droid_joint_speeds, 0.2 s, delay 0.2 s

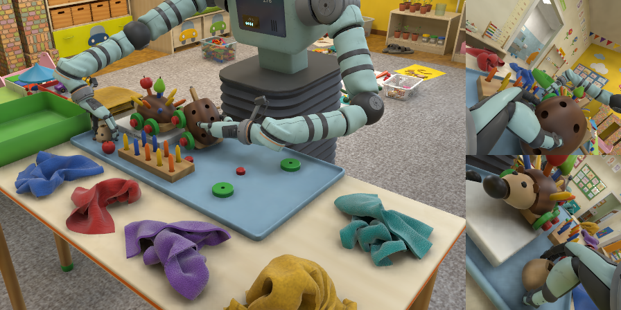R joints 67 32 -37 42 122 -98 -57, 608 -183 18, -1 0 -100, -10 99 0, 62, tips 12 2 105, 20 77 106, 5 77 105. L joints 23 38 -22 96 135 -58 22, 454 95 93, -39 -91 -11, -92 39 6, 35, tips 13 -6 105, 12 -68 105, 5 -38 52. Torso joints 191. Base. Camera 1280 909 609, -66 -58 -47, -66 75 -1

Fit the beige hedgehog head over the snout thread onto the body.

[0.00, 0.00, 0.00, 0.00, 0.00, 0.00, 0.00, 0.34, -0.001, 0.032, -0.001, 0.000, -0.036, 0.000, 0.000, -0.026, 0.000, 0.00, 0.00, 0.00, 0.00, 0.00, 0.00, 0.00, 0.75, 0.000, 0.000, 0.000, 0.000, 0.000, 0.000, 0.000, 0.000, 0.000, 0.000, 0.000, 0.000, 0.00]
